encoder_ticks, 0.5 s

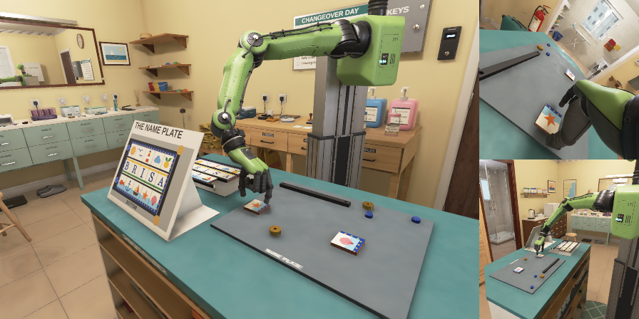R joints -55 88 66 40 57, 307 -594 48, 8 -7 -99, 83 55 3, 43, tips 15 7 124, 15 86 125, 7 44 74, -10 40 66. Torso joints 810. Base. Camera 899 -816 367, -91 28 -32, 30 95 -3
1424,3045,2799,2505,2700,43,15,7,124,15,86,125,7,44,74,-10,40,66,810,0,0,2048

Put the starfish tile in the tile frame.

1445,2999,2884,2342,2624,42,15,7,124,15,86,125,7,44,74,-10,40,65,810,0,0,2048
